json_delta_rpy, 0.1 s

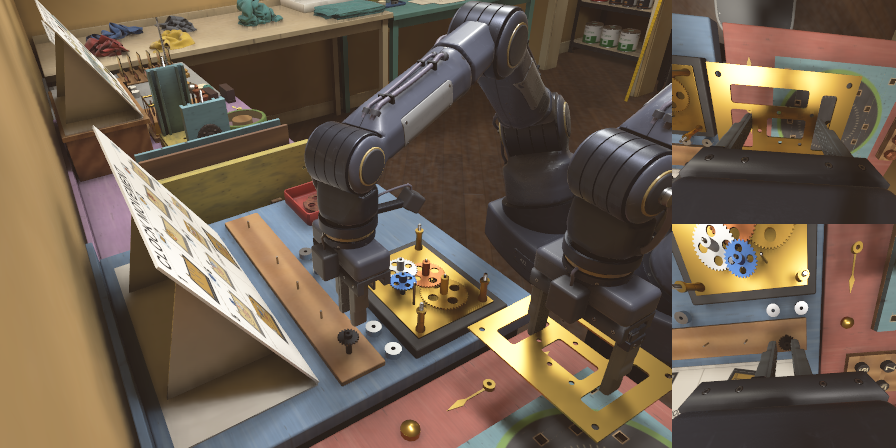R 592 -3 82, 0 0 -100, -1 100 0, 20. L 431 209 104, 0 0 -100, -1 100 0, 88. Base. Camera 835 442 553, -38 -74 -55, -87 48 -5

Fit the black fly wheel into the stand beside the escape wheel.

{"right": {"position": {"x": 2.8, "y": 1.0, "z": -2.3}}, "left": {"grip": 0.71}}
